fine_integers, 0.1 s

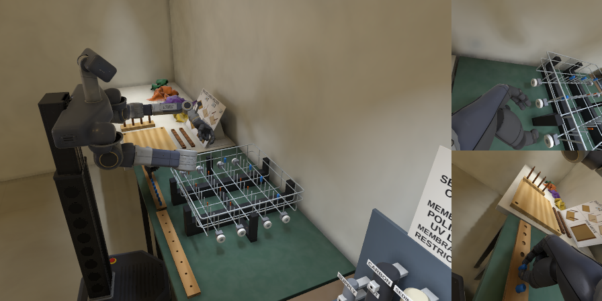R 214 181 30, 0 9 -100, 7 99 9, 1, tips 15 36 125, 16 59 126, 6 44 74, -10 40 66, -22 39 59. L 537 251 172, -16 -87 -47, -90 -6 43, 46, tips 14 -16 124, 23 -77 125, 6 -78 125, -10 -40 66, -22 -39 59. Base. Camera 264 -1349 986, 21 85 -48, 97 -23 0
21397,18135,2971,1157,31353,1380,61,1509,3579,12520,1573,5890,12611,622,4389,7400,-999,3991,6566,-2156,3898,5919,53682,25134,17152,17040,-12303,5386,4620,1445,-1599,12414,2341,-7682,12509,590,-7756,12519,-1002,-4041,6561,-2177,-3943,5913,0,0,0

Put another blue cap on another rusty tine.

21412,18150,3033,1161,31349,1371,0,1609,4424,12163,1729,5043,12250,622,4389,7150,-999,4041,6316,-2056,3898,5719,53668,25136,17161,17047,-12304,5378,4613,1447,-1565,12414,2337,-7688,12506,593,-7763,12515,-1004,-4045,6577,-2156,-3943,5914,-1,2,0
